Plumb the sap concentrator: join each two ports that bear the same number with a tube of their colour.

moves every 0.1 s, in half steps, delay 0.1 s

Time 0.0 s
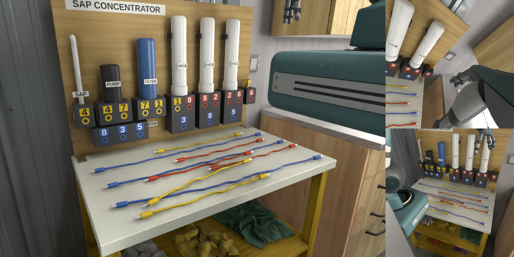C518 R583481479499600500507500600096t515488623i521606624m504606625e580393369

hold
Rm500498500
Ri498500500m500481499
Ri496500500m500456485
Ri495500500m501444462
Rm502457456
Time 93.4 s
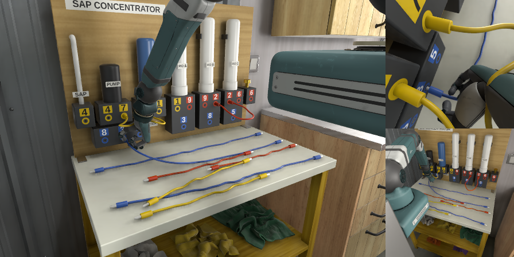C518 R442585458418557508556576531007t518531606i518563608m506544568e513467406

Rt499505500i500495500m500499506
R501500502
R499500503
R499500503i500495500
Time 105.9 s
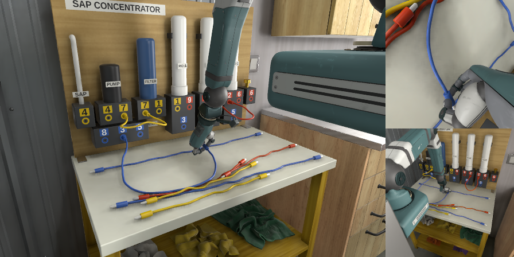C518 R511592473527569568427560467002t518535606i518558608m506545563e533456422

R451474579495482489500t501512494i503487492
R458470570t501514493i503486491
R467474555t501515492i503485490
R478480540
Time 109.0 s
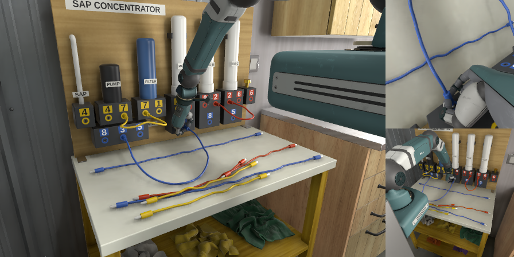C518 R495585499525569568435564459002t518535606i518558608m506545563e533468424

hold
R498496505
hold
hold
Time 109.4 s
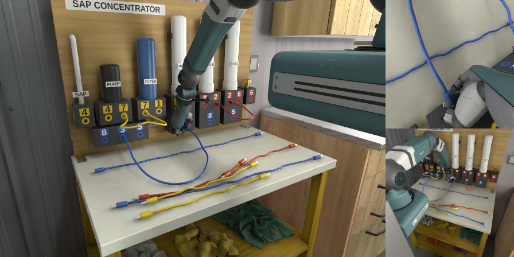C518 R495585499525569568435564459002t518535606i518558608m506545563e533468424

R499498503t500509496i502491495
R499500498t501500500i500499500
R504500490t500498500i500502500
R511500480t500496500i499504500
R516500471
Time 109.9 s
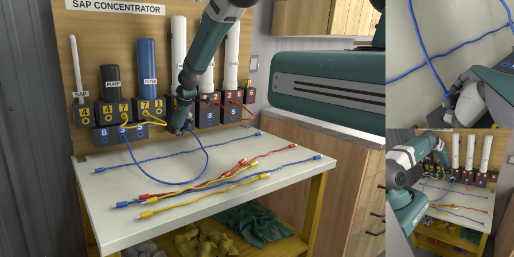C518 R495585498524569569435564459004t518533607i518560608m506545563e533466423

R516500471
R510500483t499500500i500501500m500499505
Rm500498507
Rm500498508
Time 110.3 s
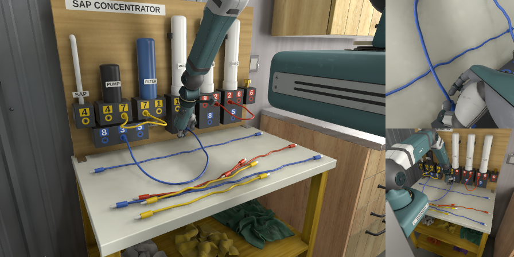C518 R498585493524569569435564459007t518531606i518562608m506544565e533462423

Rm500500506
Rt500505500i501495500m500501505
hold
Ri500494500
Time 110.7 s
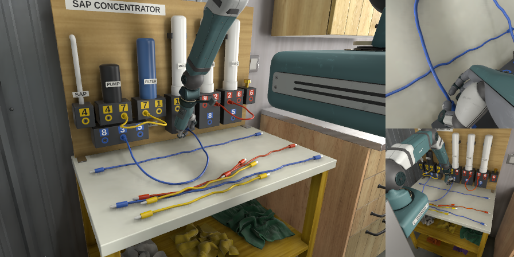C518 R498585493524569568435564459004t518533606i518560608m506543573e533462423

R499498503t500502500i500494500
Ri500495500
R497500503t500501500i501494499
R498500505t500497500i501494499
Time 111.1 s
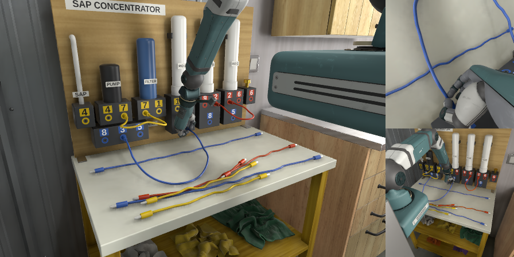C518 R498585494525569568435564459000t518536606i519555609m507544574e533463423

R497500508i501494498
R496500510t500501499i501498498
R493498514t500507497i501496496m500500498
R490496517t501511496i502493495m500500497
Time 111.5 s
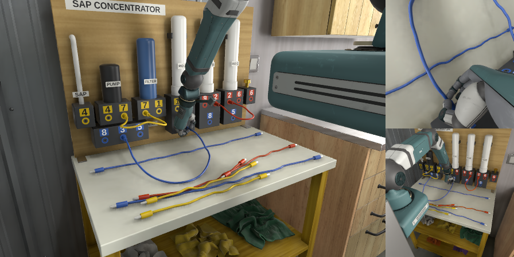C518 R497585495525569568435564459000t518535606i520552607m507544574e533464423

R489496520t500511495i501491495
R486496523m500500497
R485496526m500500497
R486496528t500510496m500500497
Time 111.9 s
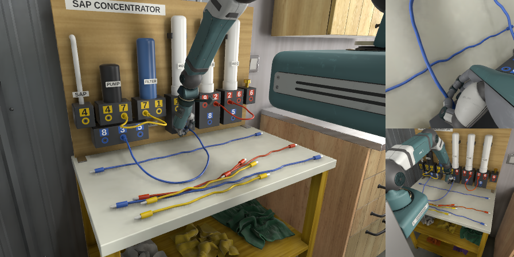C518 R496584496525569568435564459000t519536605i521552607m507544570e533466423

Rm500500497
R490496522m500500497
R493498514m500500497
R499500507m500500497
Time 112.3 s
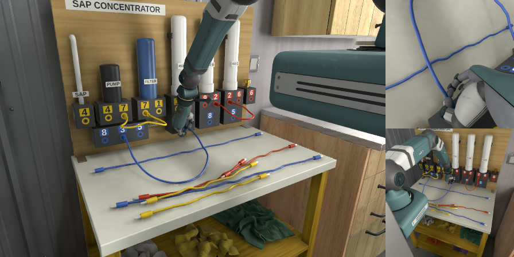C518 R496584496525569568435564459000t519536605i521552607m507544566e533466423

R503502501m500500497
R503500497m500501498
R504500498m500501498
hold
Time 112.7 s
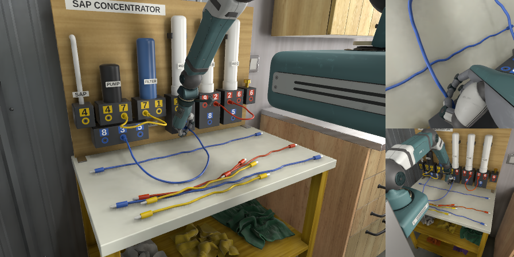C518 R496584496524569569435564459000t519537606i521552608m507544563e533464423

Rt500510495i500490494
hold
hold
R500500500t500506496i501495496m500499503
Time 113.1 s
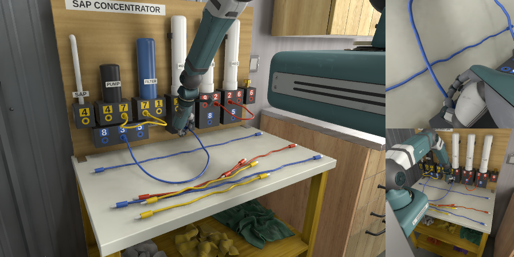C518 R497585495525569568435564459000t518537606i519552608m507545562e533464423

R500498500t500499499i500504499m500499504
R497492497500498500500t500495501i499510500m500499509
R495486489t499493501i498511500m500500506
R497476473500498500500m500500506
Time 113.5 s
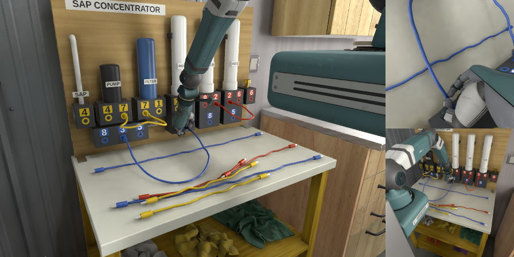C518 R496583495524569569435564459004t518533606i518560607m507544570e533462423

R501464461t499498500i499503500m500500504
R509458450499512507500
R518462445497528512500
R518472440496534517500
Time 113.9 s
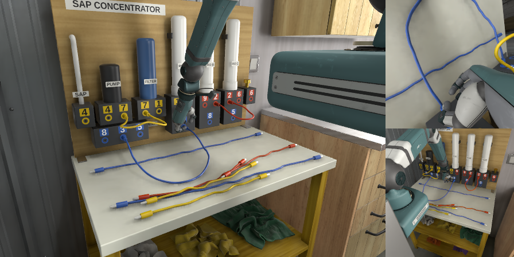C518 R499574483528571565427559466008t517531606i518564607m507543574e533449419

R516480435496534517500
R513488429496532517500
R512494425494532518500
R510498426494532518500
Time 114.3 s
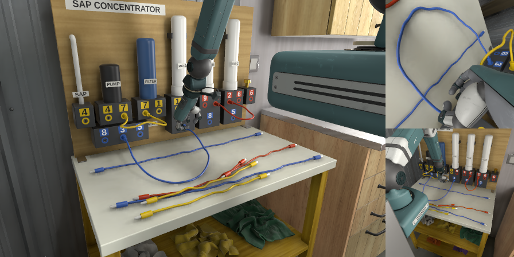C518 R502572467532577555413547485008t517531606i518564607m507543574e533439414

R507500425493532518500
R505502424493530520500
R502504423493530520500
R494510418492530521500
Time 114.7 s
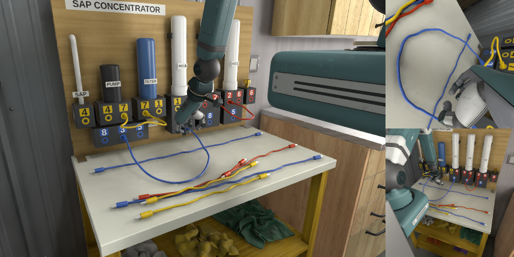C518 R503573450531584544406533503008t517531606i518564607m507543574e531434409

R483514418490528522500
R471518421488526523500
R462522425488526523500
R451526430487524525500
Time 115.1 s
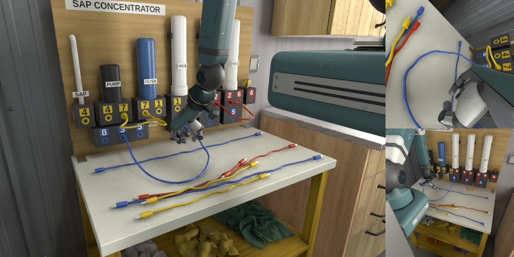C518 R496578433524592530404518520008t517531606i518564607m507543574e525435404

R442528435485524526500
R435530445484524524500
R432530453483524522500
R429530461482524523500
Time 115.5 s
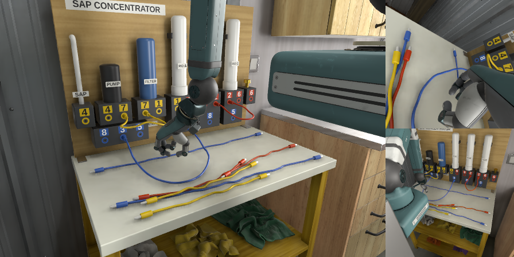C518 R482584422511598515407505536008t517531606i518564607m507543574e516442399

R427528470482524523500
R428524483483524522500
R430520495483526522500
R434516508483528520500
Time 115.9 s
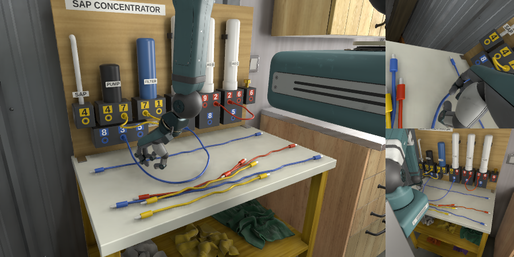C518 R466590418497600502416496553008t517531606i518564607m507543574e510451396

R438512522482528519500
R443508530484528518500
R449506533484528520500
R453506537484528520500
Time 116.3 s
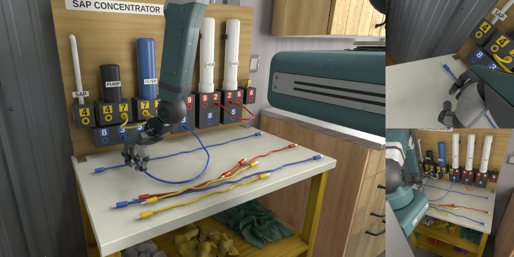C518 R453591424483598491430494571008t517531606i518564607m507543574e509458397

R454504541484528518500
R457504542484528518500
R458502544484528520500
R458502544484528520500
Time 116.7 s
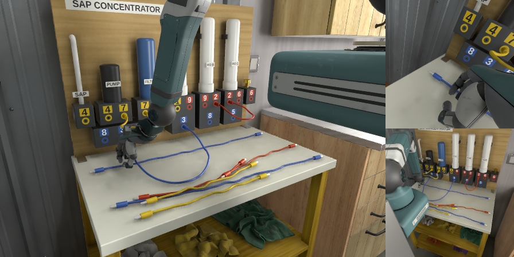C518 R444592432469594485445495583008t517531606i518564607m507543574e508464399

R458502544484526518500
R464502539487522516500
R470500532489518515500
R482500523491514510500
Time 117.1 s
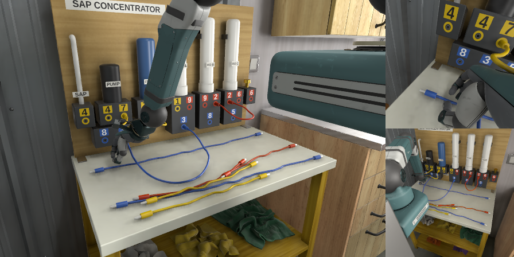C518 R435592440455588482460499592008t517531606i518564607m507543574e509471400

R489500515496508506500
R495500509499504503500
hold
hold
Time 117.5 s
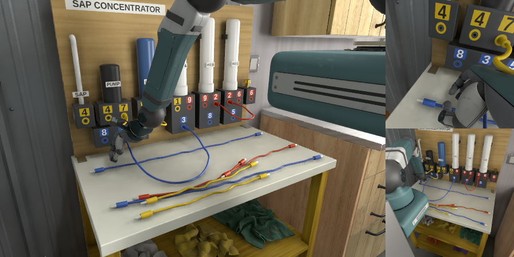C518 R433592442452586481464500593008t517531606i518564607m507543574e509473401

R502500499500500500500
R499502498
R490508496500498500500
R482516493
R476524489500496500500
R470530486500494500500
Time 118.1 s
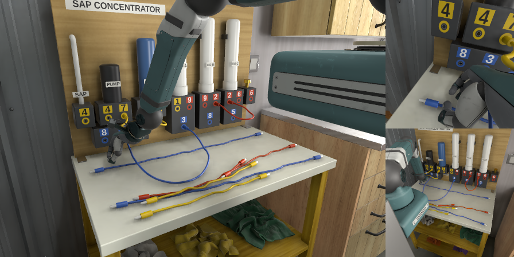C518 R431595441452586480463500593008t517531606i518564607m507543574e508477399

R473532488
R480530489
R488522492501498502500
R494514496
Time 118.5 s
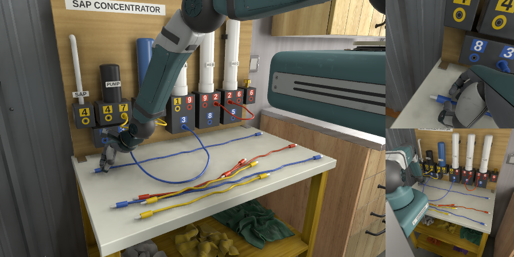C518 R425602438453586479460500592008t517531606i518564607m507543574e507486397

R497506499
hold
Rm499500501
hold
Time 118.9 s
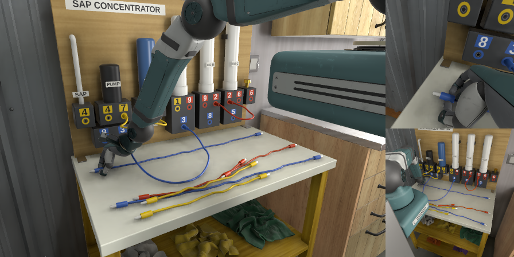C518 R425602438453586479460500591008t517531606i518564607m507543574e507487397

Rt501505500i501495500
R500502500
hold
Rt500498500i499500500
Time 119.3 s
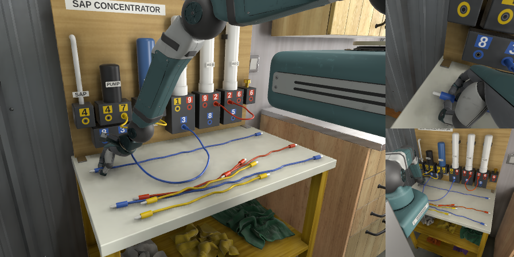C518 R425602438453586479460500591003t518534606i518560608m506543574e507487397

Rt501504497i501494497m500500499
Rt501510494i502488494m501500497
Rt501516491i503484491
R502494499496504500500t501515492m500500497
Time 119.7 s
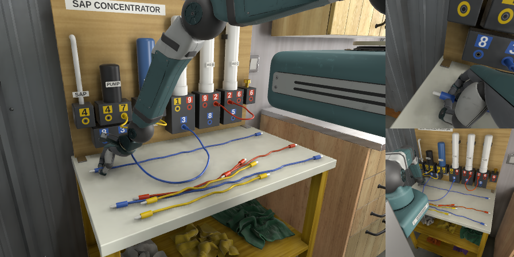C518 R425603438453586479460500591001t518535606i519558607m506543572e507487397

R505486502492508501500m500500497
R506482504486514504500t502516491i502485491m500500497
R508482503483518505500m500500497
R510480502478522505500m500500497
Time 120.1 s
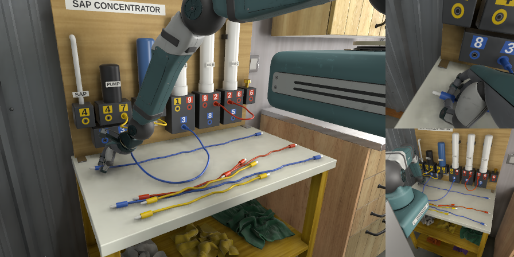C518 R426600438450583476467506594000t518536606i519558607m506543569e507483398

R510478502476526506500
R510478502474526505500t502515491m500500497
R510476502474528505500
R510476502476528506500
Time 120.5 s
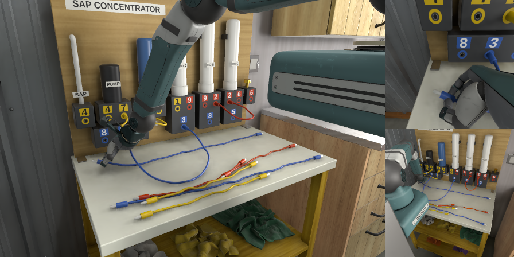C518 R428595438442576472484523596000t518536606i518558607m506543565e507476398

R510478502476528506500m500501498
R508478503476528506500
R510478502477528503500
R508476503477528503500
